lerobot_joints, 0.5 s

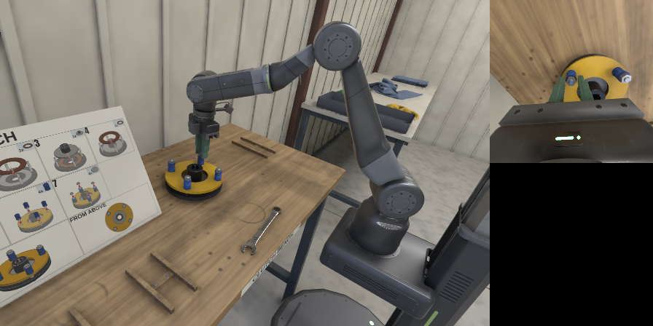R joints -24 44 65 0 71 -50, 624 181 84, 0 0 -100, -96 27 0, 25. Torso joints 411. Base. Camera 71 816 536, 45 -75 -49, -81 -57 13
{"j1.pos": -24.1, "j2.pos": 44.1, "j3.pos": 65.2, "j4.pos": 0.0, "j5.pos": 70.6, "j6.pos": -50.4, "grip.pos": 23, "t1.pos": 410.8, "forward.pos": 0.0, "left.pos": 0.0, "turn_left.pos": 0.0}

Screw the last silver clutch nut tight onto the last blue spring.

{"j1.pos": -24.1, "j2.pos": 44.2, "j3.pos": 65.1, "j4.pos": 0.0, "j5.pos": 70.8, "j6.pos": -72.4, "grip.pos": 0, "t1.pos": 410.8, "forward.pos": 0.1, "left.pos": 0.0, "turn_left.pos": 0.0}
